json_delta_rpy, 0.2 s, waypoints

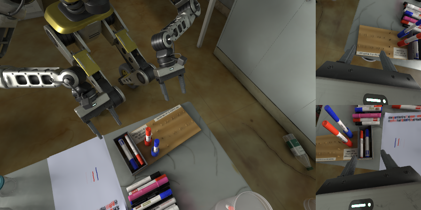R 370 -251 110, 67 -3 -74, -5 -100 0, 70. L 438 30 121, 62 -18 -77, -29 -96 0, 70. Base. Camera 650 -323 670, -35 41 -85, 71 70 4

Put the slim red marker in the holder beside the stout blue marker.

{"done": true}
